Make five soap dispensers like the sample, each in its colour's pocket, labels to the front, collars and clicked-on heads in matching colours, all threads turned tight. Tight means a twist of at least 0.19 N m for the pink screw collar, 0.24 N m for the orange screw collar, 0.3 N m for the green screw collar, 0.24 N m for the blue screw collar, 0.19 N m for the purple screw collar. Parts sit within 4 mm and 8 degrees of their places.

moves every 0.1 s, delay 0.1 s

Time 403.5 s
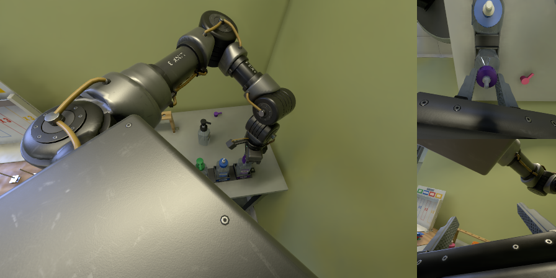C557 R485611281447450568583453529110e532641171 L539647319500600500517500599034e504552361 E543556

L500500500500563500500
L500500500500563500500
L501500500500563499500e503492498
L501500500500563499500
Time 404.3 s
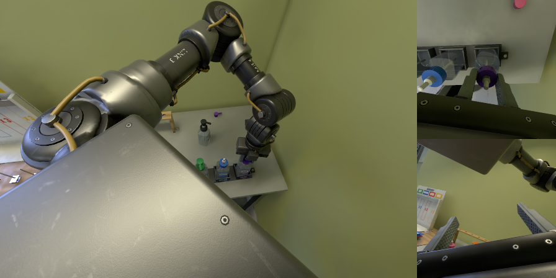C557 R485612281447450568583453529110e532641171 L539647319499600500597501478034e506547359 E543556

L502500500500563499500e503492497
L502500500499563499500
L502500500499563499500
L502500500499563499500e502492498
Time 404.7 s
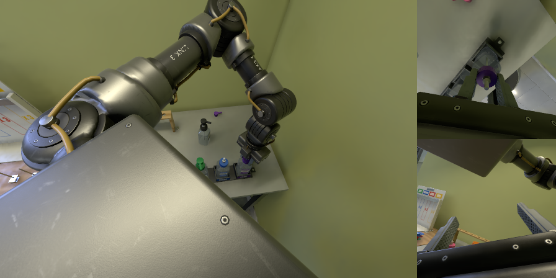C557 R485610281447450568583453530110e532641171 L539646319499600501550501413034e508543358 E543556

L502500499499563499500
L502500499499562500500
L502501499499563500500
L502501499499564500500e503493497
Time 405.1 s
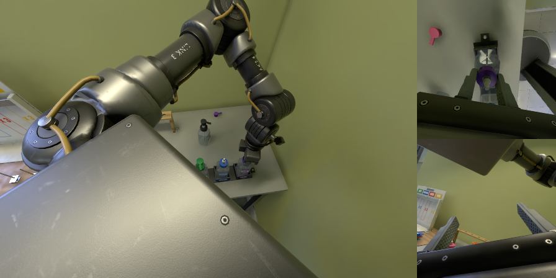C557 R485611281447450568583453529110e532641171 L539647319500600501472501404034e509541357 E543556

L502501499499563500500
L502501498499563500500e501498499
L501501498499563500500e498504502
L501501498499563500500
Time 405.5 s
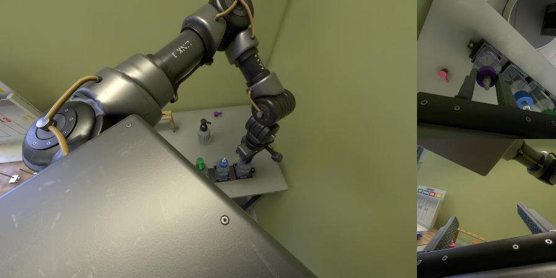C557 R485611281447450568583453530110e532641171 L539647320500600501410500455034e510538356 E543556

L501501499499562500500
L500501499499558500500
L500501499499546500500
L500501499499528500500
